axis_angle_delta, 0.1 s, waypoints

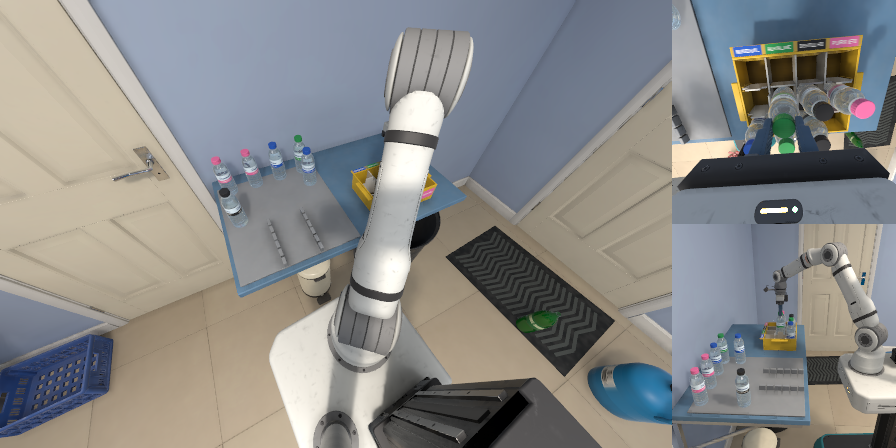R 467 -407 209, 1 0 -100, -6 -100 0, 31. Base. Camera -12 113 692, 52 -30 -80, -50 -86 0

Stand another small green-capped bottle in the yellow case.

position: -0.1 0.0 -2.5; rotation: 0.21 -0.57 -0.79 0.6; gripper: 1.8
base: 0.0 0.0 0.0
